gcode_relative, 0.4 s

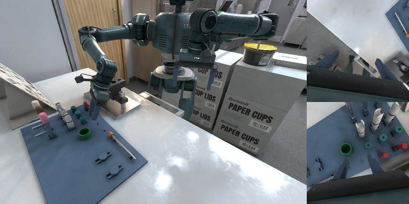R 582 -281 78, 32 -30 -90, -75 -66 -4, 56. L 515 110 234, 0 0 -100, 0 -100 0, 110. Base. Camera 1039 77 498, -81 -17 -56, -21 98 2

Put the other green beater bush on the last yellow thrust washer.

T1 G91 G1 X24.5 Y12.7 Z-11.1 A-11.8 B-7.4 C-6.4 S55.8
